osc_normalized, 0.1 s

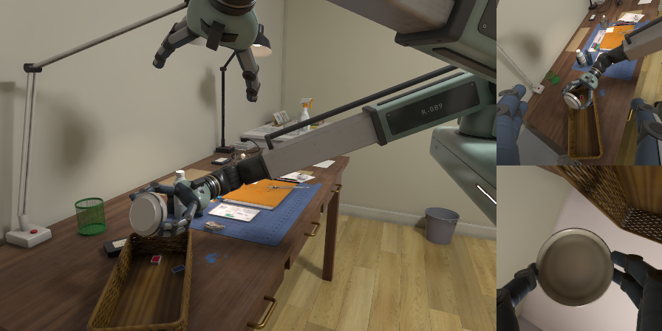R 755 173 167, 39 92 -8, -82 31 -47, 84, tips 0 -56 145, 12 46 147, -12 43 147. L 588 251 453, 47 -65 -60, -88 -28 -38, 126, tips 0 75 145, 12 -74 147, -12 -74 147. Camera 377 754 462, 27 -92 -27, -96 -28 1

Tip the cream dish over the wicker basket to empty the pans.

[0.001, -0.001, 0.004, 0.005, 0.001, 0.000, -0.09, 0.000, 0.000, 0.000, 0.000, 0.000, 0.000, 0.000, 0.000, 0.000, 0.000, 0.000, 0.000, 0.000, 0.000, 0.000, -1.00, 0.000, 0.000, 0.000, 0.000, 0.000, 0.000, 0.000, 0.000, 0.000]
